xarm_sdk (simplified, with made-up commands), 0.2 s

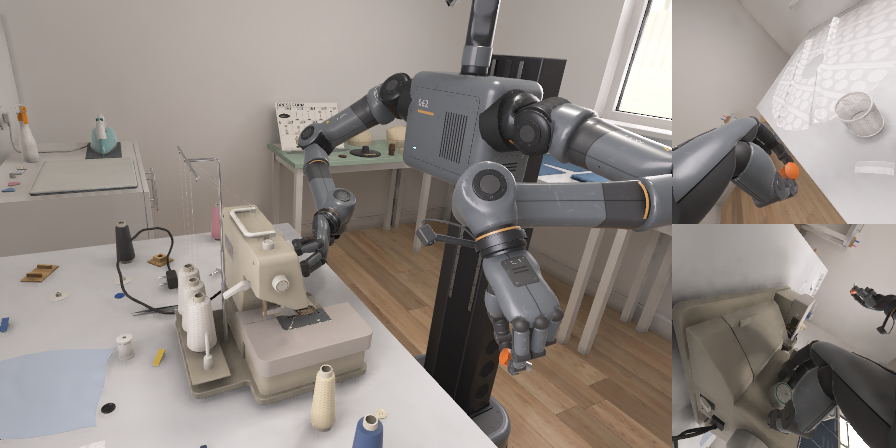R 521 5 872, 97 -5 -24, 2 99 -11, 40, tips 15 17 123, 26 76 125, 6 70 123, -13 41 61. L 406 498 950, -17 10 -98, -30 -95 -5, 9, tips 15 -25 124, 24 -57 124, 6 -46 63, -14 -43 56. Base. Camera 849 769 1312, -47 -80 -38, -87 49 6
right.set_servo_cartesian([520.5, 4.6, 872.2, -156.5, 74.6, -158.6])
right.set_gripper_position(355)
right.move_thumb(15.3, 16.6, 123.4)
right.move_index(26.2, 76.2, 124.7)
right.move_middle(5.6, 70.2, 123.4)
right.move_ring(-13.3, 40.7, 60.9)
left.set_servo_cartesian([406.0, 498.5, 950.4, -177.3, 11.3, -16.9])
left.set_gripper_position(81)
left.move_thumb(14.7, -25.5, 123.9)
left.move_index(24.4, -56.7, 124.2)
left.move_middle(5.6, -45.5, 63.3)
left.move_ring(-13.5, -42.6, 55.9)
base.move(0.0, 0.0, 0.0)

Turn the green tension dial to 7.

right.set_servo_cartesian([524.3, 5.8, 873.0, -156.5, 74.6, -159.2])
right.set_gripper_position(412)
right.move_thumb(16.0, 16.4, 123.4)
right.move_index(26.4, 77.3, 124.6)
right.move_middle(5.6, 83.1, 124.3)
right.move_ring(-13.3, 40.4, 65.4)
left.set_servo_cartesian([407.0, 499.3, 949.5, -177.4, 11.4, -17.0])
left.set_gripper_position(0)
left.move_thumb(17.4, -37.5, 121.7)
left.move_index(23.5, -45.7, 120.1)
left.move_middle(5.6, -45.0, 63.7)
left.move_ring(-13.5, -42.6, 55.8)
